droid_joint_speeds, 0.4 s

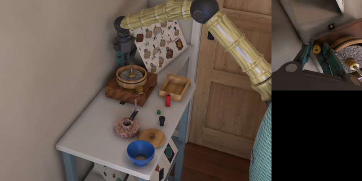R joints 136 13 -23 74 7 -61 115, 829 -560 102, 0 0 -100, -59 81 0, 30. Torso joints 527. Camera 505 1055 1158, 13 -79 -60, -99 -16 0

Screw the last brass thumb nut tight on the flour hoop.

[0.10, 0.30, 0.42, 0.01, -0.62, 0.01, -1.66, 0.73, -0.001]
